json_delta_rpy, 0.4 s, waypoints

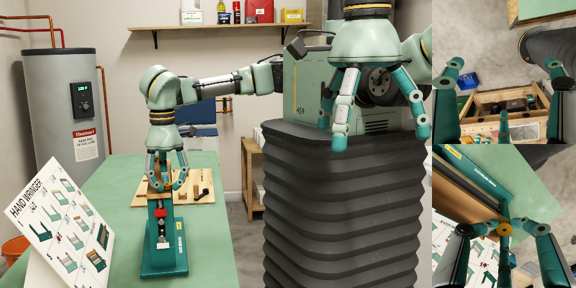R 477 -56 234, 0 1 -100, 13 99 1, 24, tips 0 -19 146, 18 11 147, -16 10 147. L 317 413 426, 0 0 -100, 0 -100 0, 142, tips 0 82 147, 71 -41 147, -71 -41 147. Base. Camera 712 841 539, -37 -90 -22, -92 39 -3

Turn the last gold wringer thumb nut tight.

{"right": {"position": {"x": -0.4, "y": -0.6, "z": -0.3}, "rotation": {"roll": -0.1, "pitch": 0.0, "yaw": -22.8}, "grip": 0.22, "thumb": {"thumb_x": 0.0, "thumb_y": -4.3, "thumb_z": 0.0}, "index": {"index_x": 2.6, "index_y": 1.4, "index_z": 0.1}, "middle": {"middle_x": -3.6, "middle_y": 1.6, "middle_z": 0.1}}, "left": {"position": {"x": -0.2, "y": -0.5, "z": -0.4}, "rotation": {"roll": 0.1, "pitch": 0.0, "yaw": 0.0}}, "base": {"forward": -0.1, "left": -0.1, "turn_left": 0.0}}
